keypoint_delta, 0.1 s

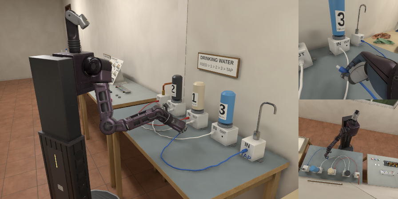R 185 560 1127, 33 79 52, 86 -3 -51, 3, tips 17 29 104, 13 51 105, 6 38 53, -9 36 47, -18 35 43. Base. Camera 636, 0 32 95, 100 1 0

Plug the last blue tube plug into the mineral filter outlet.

R531499481531499483519499482t499526487i505474486m500500500r500501500l500500500 B500500500
